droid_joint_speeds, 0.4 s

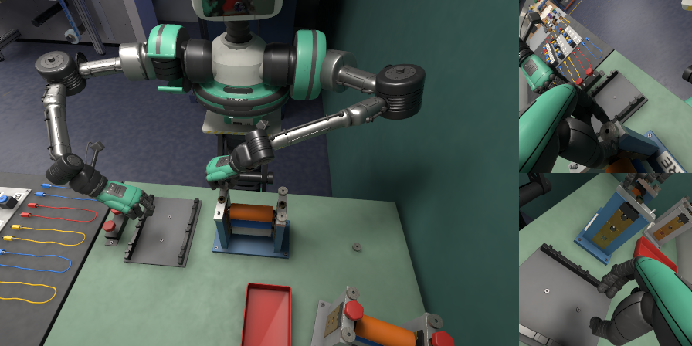R joints 93 78 -102 106 122 -65 -71, 393 -267 168, 0 -1 -100, 2 100 -1, 34, tips 15 22 124, 24 71 125, 6 71 125, -10 40 66, -21 39 60. L joints -67 142 68 117 125 -44 -41, 331 -19 234, 0 0 -100, 21 98 0, 9, tips 16 -31 124, 15 -67 125, 7 -44 64, -10 -40 57, -22 -40 52. Torso joints 363. Base. Camera 775 98 849, -62 -3 -78, -6 100 1

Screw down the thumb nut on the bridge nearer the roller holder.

[0.00, 0.00, 0.00, 0.00, 0.00, -0.01, 0.00, 0.64, 0.000, 0.000, 0.000, 0.000, 0.000, 0.000, 0.000, 0.000, 0.000, 0.000, 0.000, 0.000, 0.000, 0.000, 0.000, 0.43, 0.05, -0.41, 0.21, -0.06, 0.49, 0.56, 0.86, 0.000, 0.015, 0.002, -0.001, -0.016, 0.002, 0.000, 0.000, 0.000, 0.000, 0.000, 0.000, -0.001, 0.002, 0.002, -0.002, 0.000, 0.000, 0.000]
